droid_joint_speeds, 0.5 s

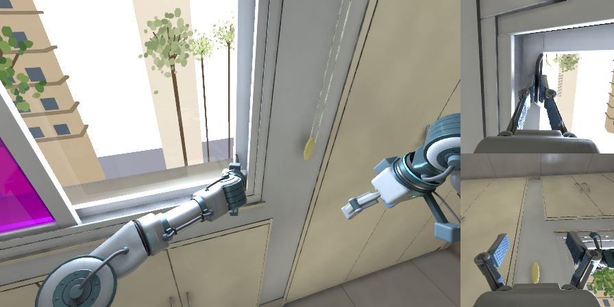R joints 161 71 -103 104 -67 116 -144, 358 -404 1245, 33 0 -94, 0 100 0, 96. L joints 121 -10 -106 62 61 -46 72, 678 -215 1152, 84 -36 -40, 39 92 0, 8. Torso joints 285. Base. Head -17 34. Camera 128 -26 1608, 80 -24 -55, -28 -96 0

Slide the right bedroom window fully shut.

[0.00, 0.01, 0.00, 0.00, 0.00, 0.00, -0.01, 0.00, -0.02, -0.07, 0.01, -0.09, 0.02, 0.00, -0.04, 1.00, 0.000, 0.000, 0.001, 0.001, 0.00, 0.00]
